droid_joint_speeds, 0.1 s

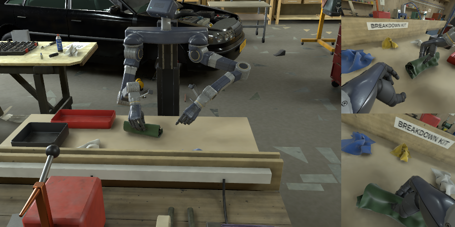R joints 19 29 -35 97 16 -84 34, 537 -99 871, -5 30 -95, 99 -11 -9, 7, tips 15 26 125, 20 52 126, 3 46 125, -12 49 120, -27 50 109. L joints 62 74 -105 97 101 -30 16, 483 99 892, -19 -61 -77, -95 30 -1, 25, tips 15 -19 124, 15 -75 125, 6 -44 74, -10 -40 66, -21 -39 59. Torso joints 561. Base. Camera 2192 157 1744, -90 -6 -43, -6 100 -1

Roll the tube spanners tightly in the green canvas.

[-0.09, 0.21, 0.01, -0.26, 0.07, 0.09, 0.05, 1.00, 0.000, 0.000, 0.000, 0.000, 0.000, 0.000, 0.000, 0.000, 0.000, 0.000, 0.000, 0.000, 0.000, 0.000, 0.000, -0.10, -0.04, 0.14, -0.20, 0.12, -0.14, -0.14, 0.74, 0.000, 0.000, 0.000, 0.000, 0.000, 0.000, 0.000, 0.000, 0.000, 0.000, 0.000, 0.000, 0.000, 0.000, 0.000, -0.001, -0.055, -0.007, 0.01]
